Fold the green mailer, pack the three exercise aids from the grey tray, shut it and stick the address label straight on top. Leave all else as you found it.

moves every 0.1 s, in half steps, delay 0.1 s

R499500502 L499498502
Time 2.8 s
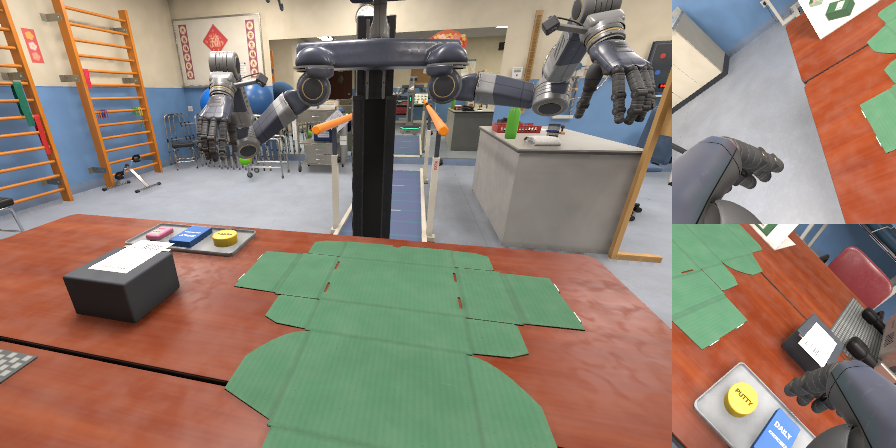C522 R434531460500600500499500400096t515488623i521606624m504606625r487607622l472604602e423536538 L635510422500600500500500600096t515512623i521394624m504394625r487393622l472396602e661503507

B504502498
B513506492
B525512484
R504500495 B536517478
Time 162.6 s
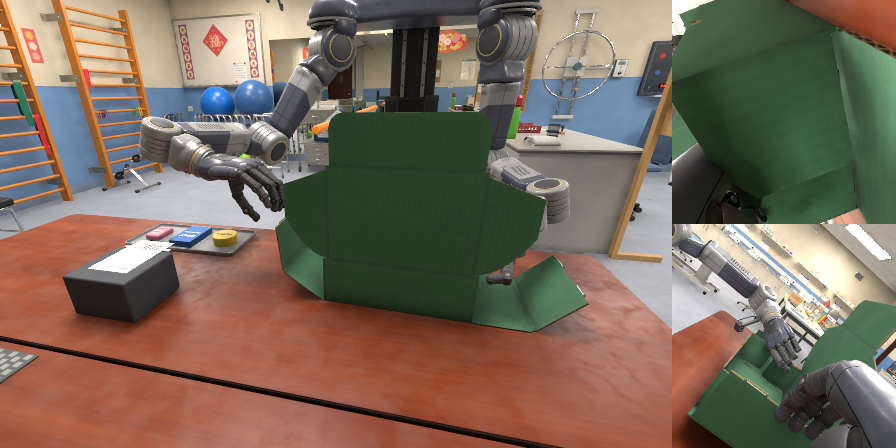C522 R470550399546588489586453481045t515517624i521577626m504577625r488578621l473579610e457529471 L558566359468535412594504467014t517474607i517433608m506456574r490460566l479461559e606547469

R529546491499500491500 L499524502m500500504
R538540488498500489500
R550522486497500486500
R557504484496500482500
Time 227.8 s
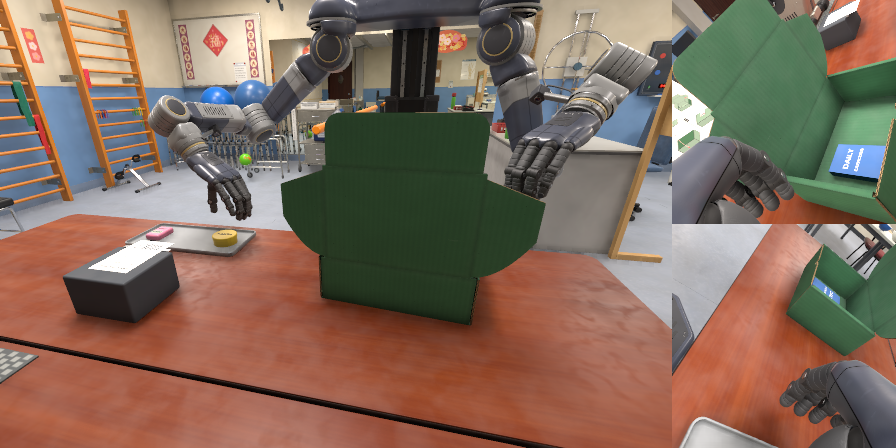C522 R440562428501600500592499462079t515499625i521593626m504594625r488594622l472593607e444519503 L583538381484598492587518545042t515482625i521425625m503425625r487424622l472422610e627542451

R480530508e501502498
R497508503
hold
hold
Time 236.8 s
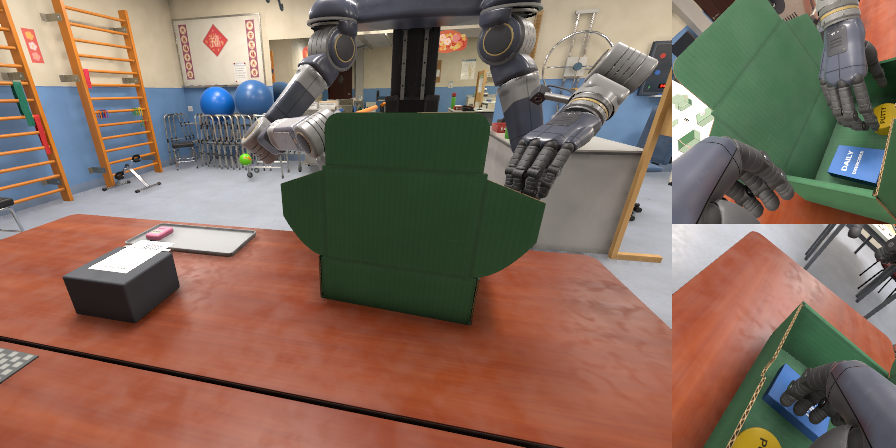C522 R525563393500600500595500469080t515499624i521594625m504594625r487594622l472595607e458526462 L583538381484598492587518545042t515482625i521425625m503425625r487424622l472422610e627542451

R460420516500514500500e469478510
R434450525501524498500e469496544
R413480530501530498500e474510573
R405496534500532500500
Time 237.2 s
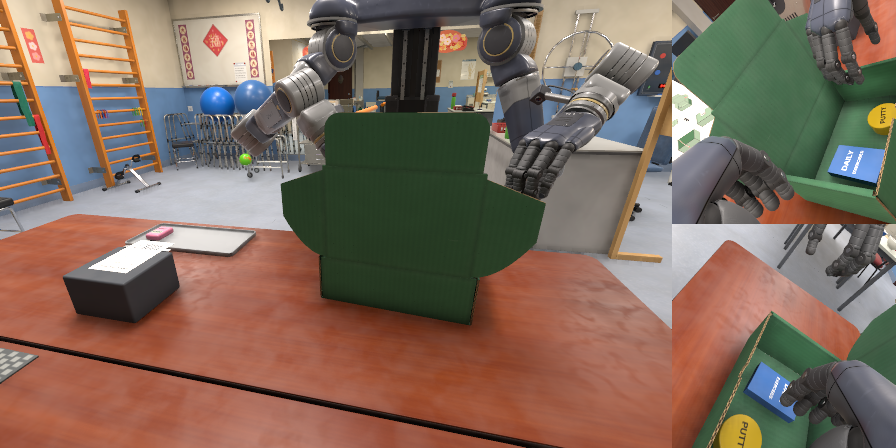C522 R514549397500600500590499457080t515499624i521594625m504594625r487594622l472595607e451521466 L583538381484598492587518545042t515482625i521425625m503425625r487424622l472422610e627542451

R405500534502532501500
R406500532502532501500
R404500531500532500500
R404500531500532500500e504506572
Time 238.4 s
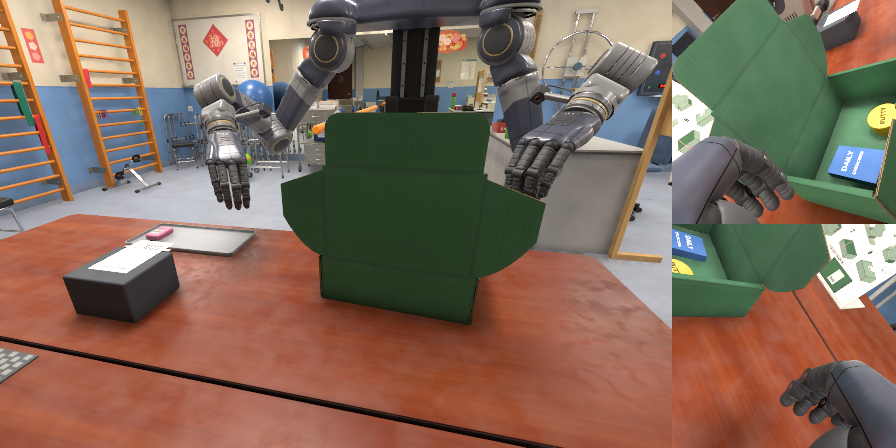C522 R449549419501600500535500406080t515499624i521594625m504594625r487594622l472595607e455528510 L583538381484598492587518545042t515482625i521425625m503425625r487424622l472422610e627542451

R405498534499532502500e500490523
R405498534500532500500e495486520
R404498531500534500500e496490511
R406500532501534503500e503506492
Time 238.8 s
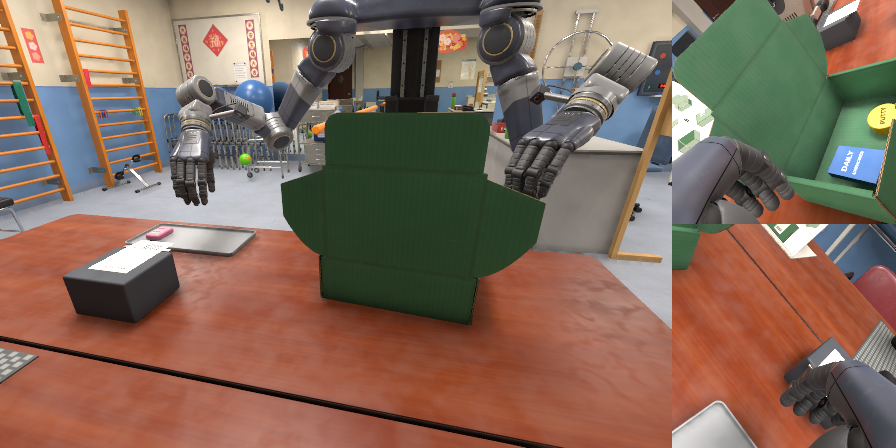C522 R428549427501600500510499401080t515499624i521594625m504594625r487594622l472595607e455526515 L583538381484598492587518545042t515482625i521425625m503425625r487424622l472422610e627541451

R406502532501532503500e509520474
R410514532500528500500e512522466
R415530529500522500500e504510478
R425552524499514502500
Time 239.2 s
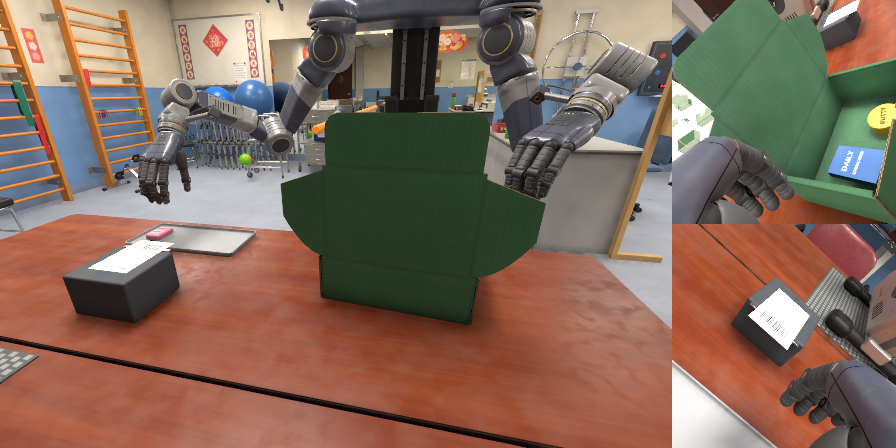C522 R407551434501600500487500401080t515499624i521594625m504594625r487594622l472595607e457529511 L583538381484598492587518545042t515482625i521425625m503425625r487424622l472422610e627541451

R437566522499508502500
R453566517
R466554511501500503500
R483528507
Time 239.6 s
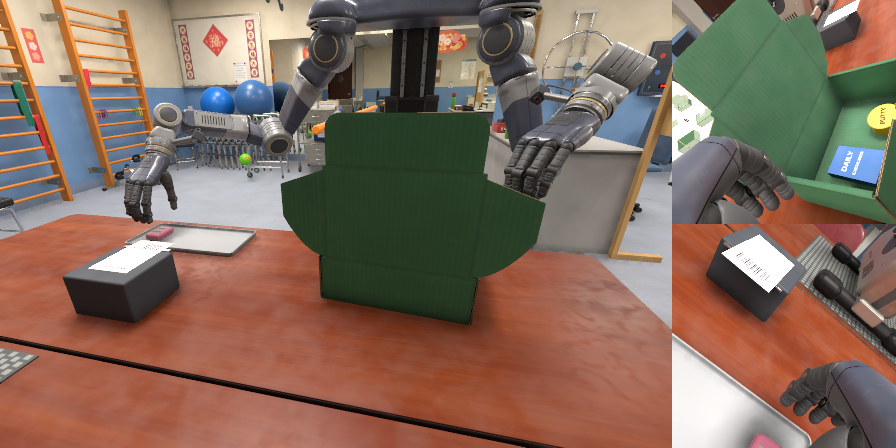C522 R394565438501600500481500402080t515499624i521594625m504594625r487594622l472595607e456529509 L583538381484598492587518545042t515482625i521425625m503425625r487424622l472422610e627542451

R497506503
hold
R502498501
R502502501t500504500i500495500m500496500r500496500l500491502
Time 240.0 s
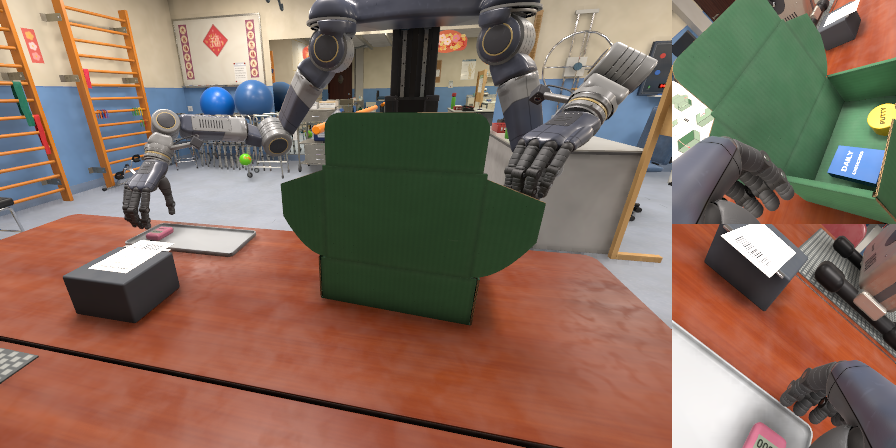C522 R392568439500600500481500402080t515499624i521594625m504594625r487594622l472595607e456529508 L583538381484598492587518545042t515482625i521425625m503425625r487424622l472422610e627542451

R500514500500508500500t500505500m500495500l500489502
R498530499500514500500t500505500i500495500m500495500r500496500l500491501
R498540499t500505500i500495500m500495500r500496500l500493500
R500542500t500505500i500495500m500495500r500495500l500494500
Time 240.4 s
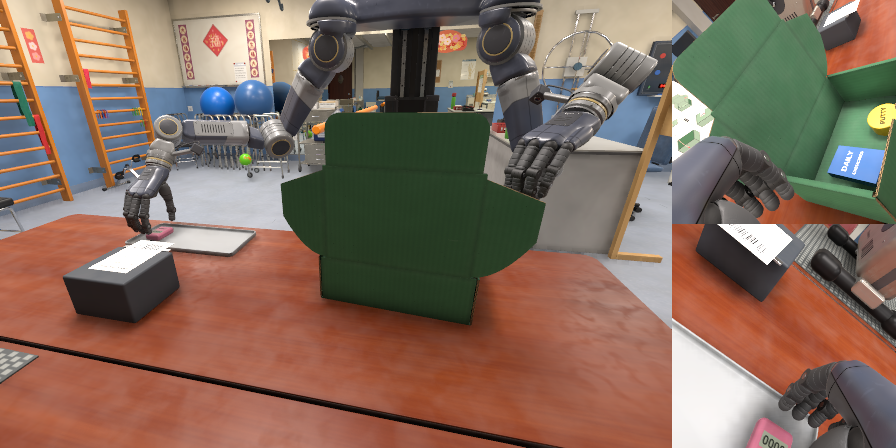C522 R391573439500600500475500403069t516504624i521588625m504589625r487590622l473584609e457530508 L583538381484598492587518545042t515482625i521425625m503425625r487424622l472422610e627542451

R502526501499502502500t499504500i500495500m500495500r500495500l500494500
Rt499504500i500495500m500495500r500495500l500494500
R501500503500500500500t500504500i500495500m499495500r500495500l500494500
Rt500504500i500495500m499495500r500495500l500494500
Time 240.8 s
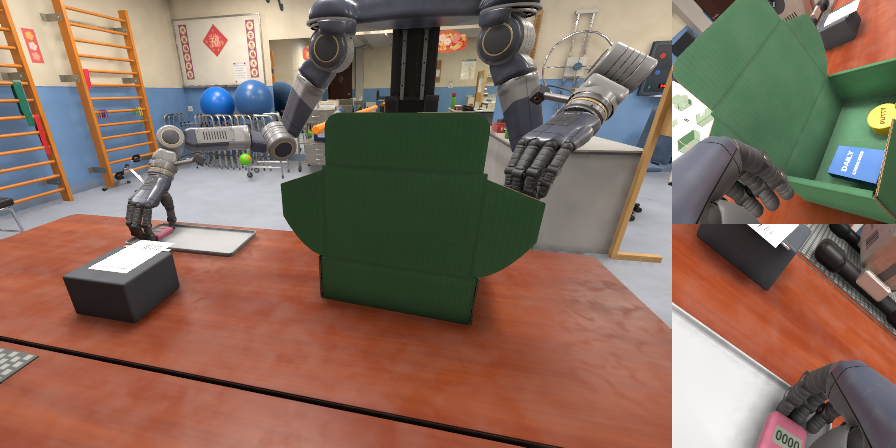C522 R391577438500600500475500403058t515510624i521582625m504582625r487583622l472575609e459532507 L583538381484598492587518545042t515482625i521425625m503425625r487424622l472422610e627542451

Rt500499500i500495500m500495500r500495500l500494500
Rt500504500i500499500m501500500r500495500l500506500
Rt500510500i500498500
Rt501515499i500496500m500500499
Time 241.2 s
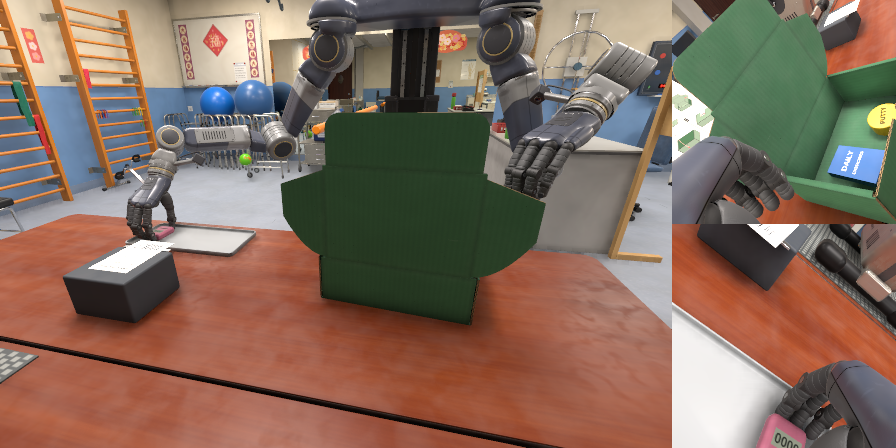C522 R391577438500600500475500403056t515509624i521579625m504580625r487578622l472574609e459532507 L583538381484598492587518545042t515482625i521425625m503425625r487424622l472422610e627542451

Rt501513499m499498500
Ri500493499m499495499l500498500
R502500501t500512499r500498499
hold
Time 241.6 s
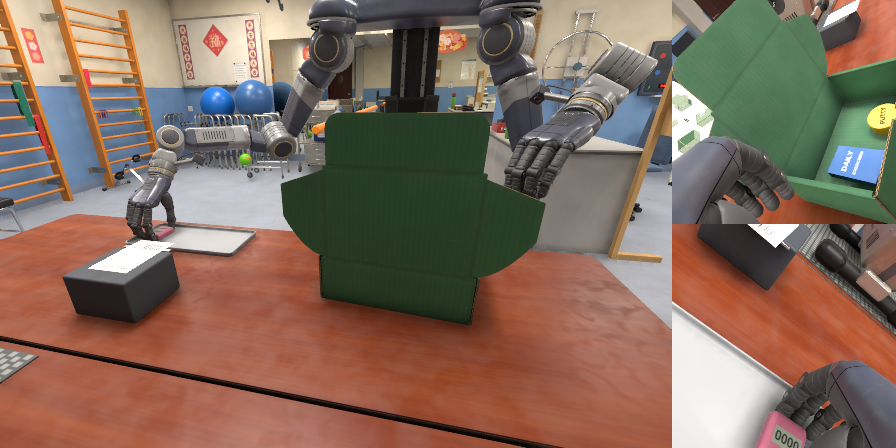C522 R391577439500600500475500403054t515512625i521580625m504581625r487577622l472577609e459532507 L583538381484598492587518545042t515482625i521425625m503425625r487424622l472422610e627542451

R502494501
R502470501e490492509
R502438501e485486514
R502414501e480480510
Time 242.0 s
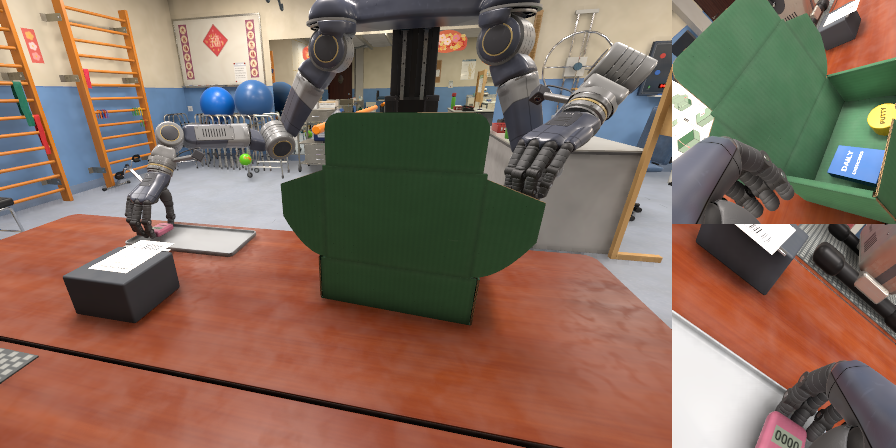C522 R391573438500600500475500403054t515512625i521580625m504581625r487576621l472576609e458531508 L583538381484598492587518545042t515482625i521425625m503425625r487424622l472422610e627542451

R509404499500498500500e476478508
R532410488500490500500e481482506
R557428478500482500500
R577456468500474500500
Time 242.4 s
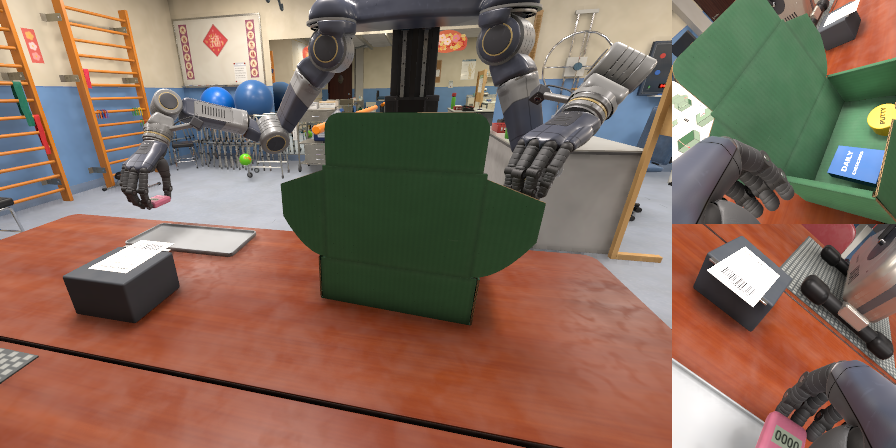C522 R396554436500600500480500402054t515512625i521580625m504581625r487576621l472576609e454527510 L583538381484598492587518545042t515482625i521425625m503425625r487424622l472422610e627542451

R590482462499470497500
R595496460499468497500
R595500460500468500500e512512491
R595500460500468500500e508508490
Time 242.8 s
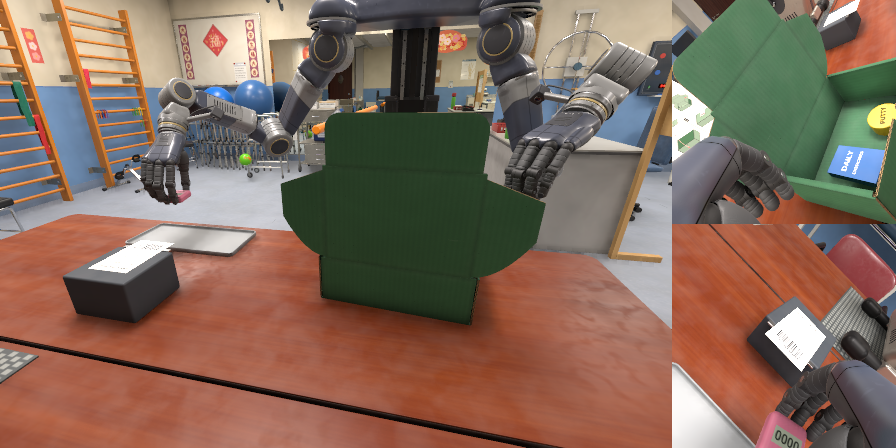C522 R416550427500600500503500400054t515512625i521580625m504581625r487576621l472576609e456529508 L583538381484598492587518545042t515482625i521425625m503425625r487424622l472422610e627542451

R596500462500468500500t499512499m501495500r501500500e507508486
R596500462500470500500
R594500462501470498500
R595500460501468498500
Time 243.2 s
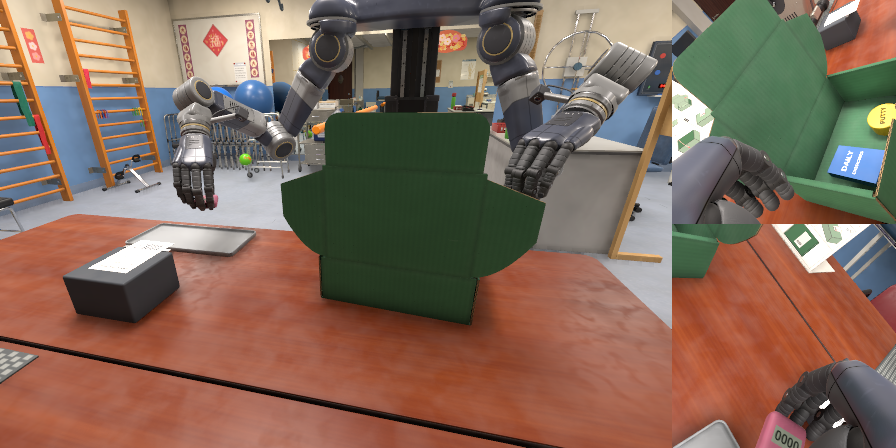C522 R437550418500600500527500404054t514512625i522580625m505581625r487577621l472576609e458531505 L583538381484598492587518545042t515482625i521425625m503425625r487424622l472422610e627541451

R595498460498468499500
R594498462498470499500e492498469
R594500462500470500500e487494466
R593500461500468500500e488492457
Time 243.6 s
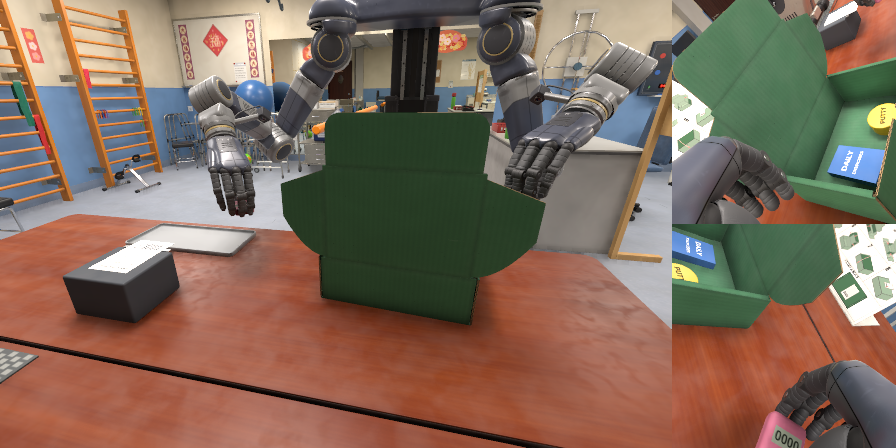C522 R458551409500600500549500413054t514512625i522580625m505581626r487577621l472576609e457532498 L583538381484598492587518545042t515482625i521425625m503425625r487424622l472422610e627542451

R593500461498468499500e490492452
R594500462498470499500e489490447
R594500462500470500500
R594498462501468498500
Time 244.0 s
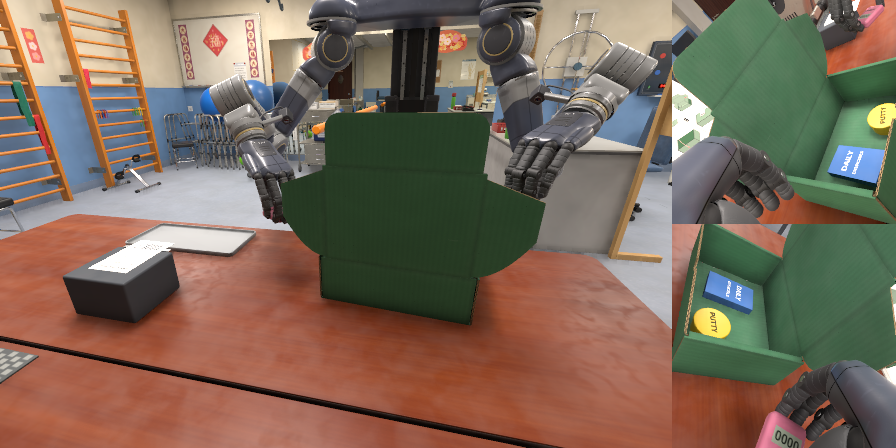C522 R479551399500600500569500428054t514512625i522580625m505581626r487577621l472576609e454530488 L583538381484598492587518545042t515482625i521425625m503425625r487424622l472422610e627542451

R594498462499468497500
R593500461498470499500
R593500461498470499500t501512499i499493500m499495499
R594498462498470499500e514472420
